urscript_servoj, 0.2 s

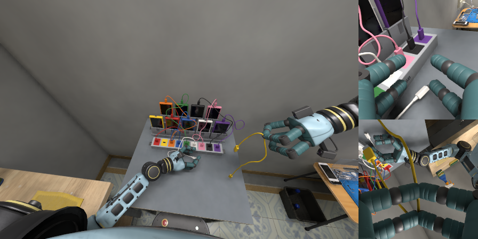R joints 32 91 -23 123 145 -78 -123, 331 -202 328, -16 78 -60, -84 21 50, 0, tips 19 -3 107, 19 5 108, -19 5 108, -19 -5 108. L joints -15 18 -29 113 57 -28 26, 402 -32 64, 55 -78 -29, -84 -51 -19, 28, tips 19 22 131, 19 -22 131, -19 -23 131, -19 23 131. Torso joints 745. Base. Camera 130 8 624, 66 9 -74, 13 -99 0
servoj([0.5603, 1.5911, -0.4078, 2.1387, 2.5361, -1.3582, -2.1523]) # right
rq_move(255) # right
set_thumb([0.019, -0.003, 0.107]) # right
set_index([0.019, 0.005, 0.108]) # right
set_middle([-0.019, 0.005, 0.108]) # right
set_ring([-0.019, -0.005, 0.108]) # right
servoj([-0.2684, 0.3071, -0.5088, 1.9733, 0.9945, -0.4901, 0.4463]) # left
rq_move(190) # left
set_thumb([0.019, 0.022, 0.131]) # left
set_index([0.019, -0.022, 0.131]) # left
set_middle([-0.019, -0.023, 0.131]) # left
set_ring([-0.019, 0.023, 0.131]) # left
set_torso([0.745])
set_base([0.000, 0.000, 0.0000])

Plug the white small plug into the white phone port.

set_thumb([0.019, 0.012, 0.090]) # right
set_index([0.019, -0.018, 0.079]) # right
set_middle([-0.019, -0.018, 0.078]) # right
set_ring([-0.019, 0.018, 0.078]) # right
servoj([-0.2797, 0.2323, -0.4653, 1.9148, 0.9733, -0.5521, 0.5814]) # left
rq_move(191) # left
set_middle([-0.019, -0.024, 0.131]) # left
set_ring([-0.019, 0.023, 0.132]) # left
